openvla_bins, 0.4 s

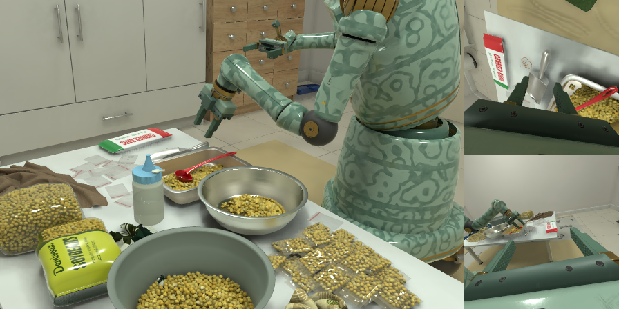R 99 -400 1707, -68 34 -65, -74 -31 60, 110. L -85 -81 1314, -45 74 51, 57 67 -47, 50. Camera 559, 3 -92 -40

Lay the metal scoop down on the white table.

128 128 128 128 128 128 255 145 90 107 128 130 129 184
